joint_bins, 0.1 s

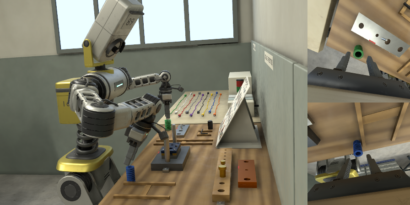R joints 76 63 -87 141 -77 94 78, 190 -203 83, -42 0 -91, 0 -100 0, 46. L joints 113 124 -106 113 -101 98 5, 192 550 80, 0 0 -100, 26 -97 0, 50. Torso joints 414. Base. Camera 564 -1435 485, -21 96 -16, 98 21 -7

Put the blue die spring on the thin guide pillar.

124 128 125 127 122 126 127 108 128 128 128 128 128 128 128 116 128 128 128 128
